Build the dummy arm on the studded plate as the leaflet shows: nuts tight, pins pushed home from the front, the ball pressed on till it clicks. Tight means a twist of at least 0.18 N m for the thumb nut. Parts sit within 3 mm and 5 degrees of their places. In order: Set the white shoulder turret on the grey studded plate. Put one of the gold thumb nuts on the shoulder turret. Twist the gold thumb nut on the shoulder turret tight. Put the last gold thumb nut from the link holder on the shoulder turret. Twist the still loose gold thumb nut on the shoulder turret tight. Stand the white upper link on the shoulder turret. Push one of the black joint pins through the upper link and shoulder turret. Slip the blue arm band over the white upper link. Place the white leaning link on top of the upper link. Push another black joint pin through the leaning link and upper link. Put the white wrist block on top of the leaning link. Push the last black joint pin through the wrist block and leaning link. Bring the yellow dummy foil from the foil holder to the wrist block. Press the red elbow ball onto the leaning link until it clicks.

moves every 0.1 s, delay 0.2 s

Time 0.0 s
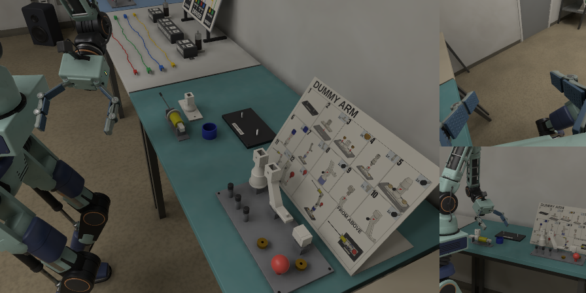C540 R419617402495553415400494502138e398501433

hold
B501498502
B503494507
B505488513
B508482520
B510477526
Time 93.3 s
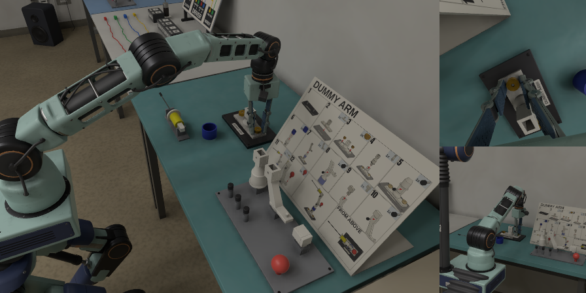C540 R533670478500600500405500469030e465585424

R501500500500444500500
R500500500500445500500
R500501500500445500500
R500500500500449500500
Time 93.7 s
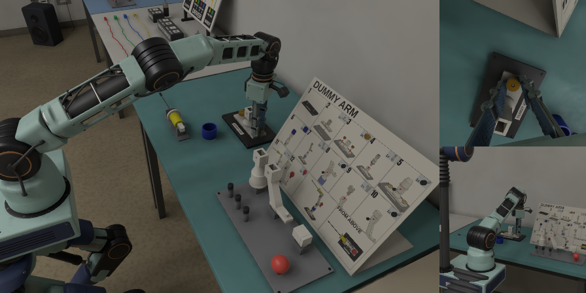C540 R533670479500600500459500409030e466587422

R500500501500468500500
R500500500500488500500
hold
hold
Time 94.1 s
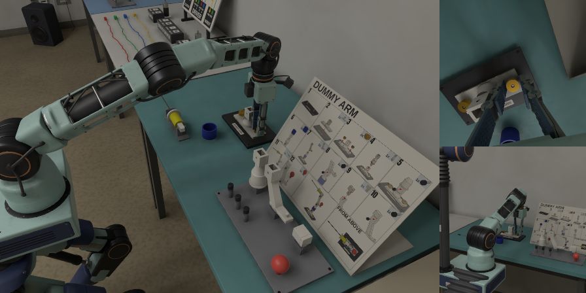C540 R533670479500600500526500404030e468588420

R500500500500523500486
R500500500500545500500
R500499501500553500500
R500499500500553500500
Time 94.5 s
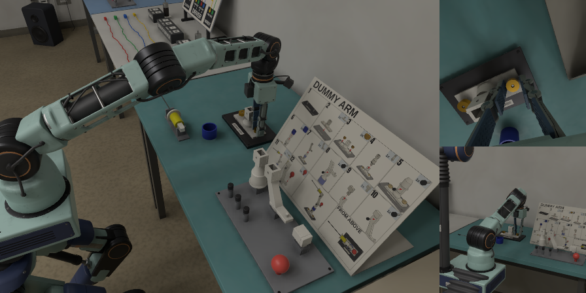C540 R533671478500600500516500401028e468588421

R500499500500553500500
R500499500500554500500
R500499500500554500500e498498504
R500499501500554500500
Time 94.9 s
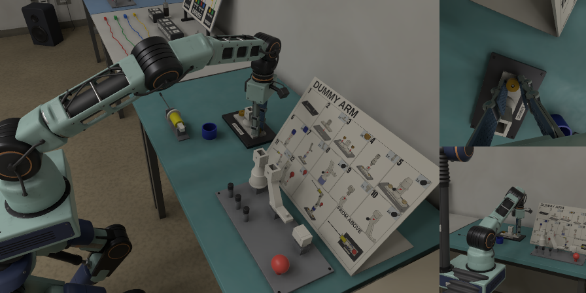C540 R532671478500600500440500420024e466586423

R500499501500553500500
R500499501500553500500
R500499501500553500500
R500499501500554500500
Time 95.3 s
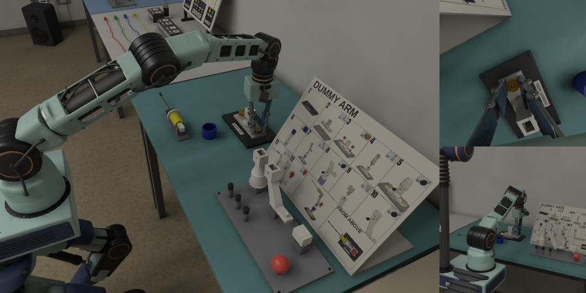C540 R532671478500600500401500487024e464585425

R500499501500554500500
R500499500500554500500
R501499500500553500500
R501499500500553500500
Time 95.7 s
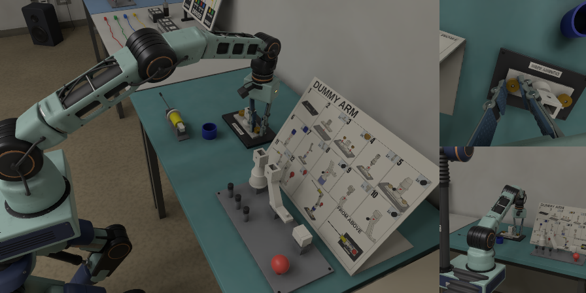C540 R532671478500600500422500562024e462583428

R501499500500553500500
R501499500500553500500
R500499500500553500500
R499499500500554500500
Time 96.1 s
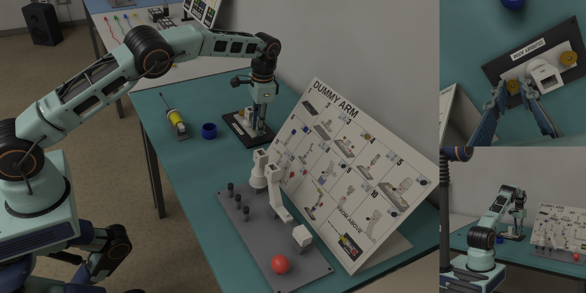C540 R532671478500600500490500600025e460583431

R499499500500554500490
R500499501500554500500e497500505
R500499500499556500500
R501499500499552500490
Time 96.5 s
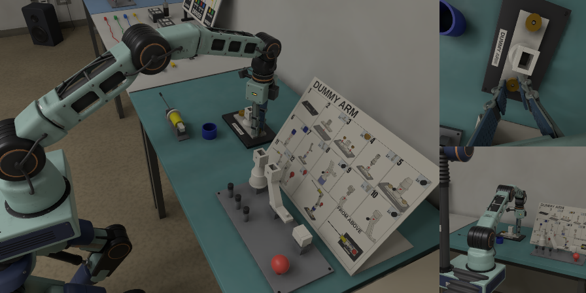C540 R532671478500600500563500578023e458583434

R500499500500533500500
hold
hold
hold
